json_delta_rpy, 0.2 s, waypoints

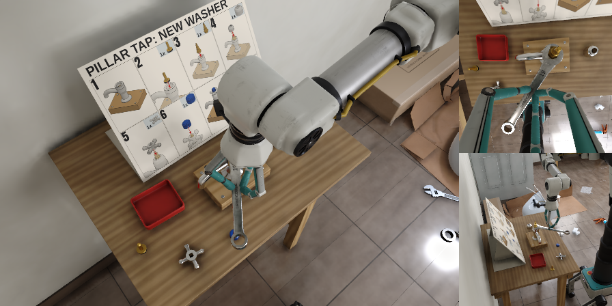R 437 -43 972, 5 0 -100, -53 -85 -3, 6, tips 0 -18 197, 1 3 198, -5 3 197. Base. Camera 177 175 1633, 43 -31 -85, -59 -81 0

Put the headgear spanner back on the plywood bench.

{"arm": {"position": {"x": -6.7, "y": 2.4, "z": -0.1}, "rotation": {"roll": -0.2, "pitch": 0.2, "yaw": 0.0}, "grip": 0.37, "thumb": {"thumb_x": 0.0, "thumb_y": 39.9, "thumb_z": -17.4}, "index": {"index_x": -44.0, "index_y": -28.0, "index_z": -34.4}, "middle": {"middle_x": 44.9, "middle_y": -25.7, "middle_z": -31.7}}, "base": {"forward": -0.1, "left": 0.0, "turn_left": 0.0}}
